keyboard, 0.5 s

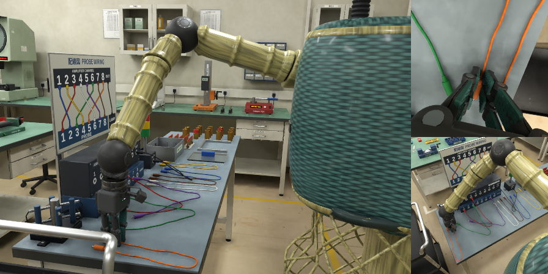R -238 473 801, -4 100 1, -27 0 -96, 11. Base. Camera 492, 1 22 97, 100 -3 0

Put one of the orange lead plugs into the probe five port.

> a1 r60 w1 x11
